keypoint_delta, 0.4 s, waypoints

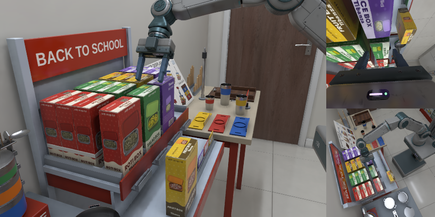R -45 180 750, -21 83 -52, 92 -1 -39, 65. Base. Camera 478, -1 35 94, 100 2 0

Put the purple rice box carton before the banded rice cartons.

R548499614494498500502499496 B500500500
